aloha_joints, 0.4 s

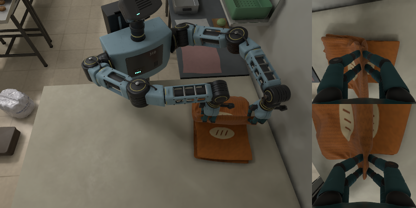R joints 101 -18 -88 45 -79 96 -84, 472 140 175, -4 3 -100, 85 -53 -5, 2, tips 20 -6 129, 19 12 131, -19 11 131, -19 -8 131. L joints 113 36 -118 58 -69 91 -15, 588 327 175, -3 6 -100, 85 -53 -6, 0, tips 18 2 131, 19 -14 131, -19 -10 131, -19 7 130. Torso joints 624. Base. Camera 745 -281 1023, -45 25 -86, 48 88 0
[1.981, 0.625, -2.067, 1.010, -1.213, 1.590, -0.263, 0.00, 0.018, 0.002, 0.131, 0.019, -0.014, 0.131, -0.019, -0.010, 0.131, -0.019, 0.007, 0.130, 1.760, -0.313, -1.540, 0.781, -1.373, 1.670, -1.471, 0.01, 0.020, -0.006, 0.129, 0.019, 0.012, 0.131, -0.019, 0.011, 0.131, -0.019, -0.008, 0.131, 0.624, 0.000, 0.000, 0.000]

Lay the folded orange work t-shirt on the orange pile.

[1.957, 0.618, -2.062, 1.000, -1.217, 1.551, -0.262, 0.00, 0.019, -0.027, 0.110, 0.019, 0.029, 0.099, -0.019, 0.031, 0.098, -0.019, -0.031, 0.098, 1.745, -0.312, -1.557, 0.774, -1.388, 1.654, -1.494, 0.00, 0.019, 0.021, 0.111, 0.019, -0.029, 0.099, -0.019, -0.031, 0.098, -0.019, 0.032, 0.097, 0.624, 0.000, 0.000, 0.000]
